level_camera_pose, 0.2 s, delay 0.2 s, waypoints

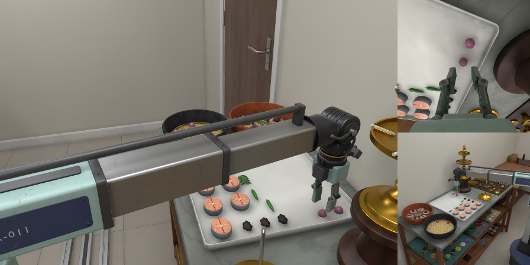R 314 590 672, 0 100 0, 54 -1 -84, 33. Base. Camera 647, -2 48 88, 100 3 0
R579648418500600500554499416033 B500500500

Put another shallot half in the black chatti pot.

R579655418500600499553499415033
